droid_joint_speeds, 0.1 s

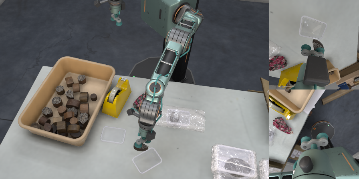R joints 151 -15 59 72 63 -70 -2, 449 90 325, 0 0 -100, 0 -100 0, 40. L joints 120 30 -11 46 7 -55 52, 673 621 120, 23 13 -96, 97 -3 23, 0. Torso joints 522. Camera 994 1013 1115, -36 -51 -78, -81 58 0

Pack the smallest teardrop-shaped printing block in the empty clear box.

[0.01, 0.02, 0.02, 0.03, 0.01, 0.02, 0.01, 0.00, -0.40, 0.18, 0.17, -0.58, 0.01, -0.17, 0.20, 1.00, 0.000]
